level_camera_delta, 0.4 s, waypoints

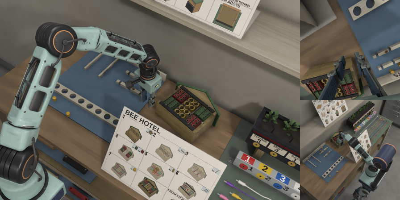R 90 1058 848, 8 99 8, -70 -1 71, 30. Base. Camera 1201, 7 78 63, 100 -9 0

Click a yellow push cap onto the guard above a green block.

R356500499495500504500 B500500500
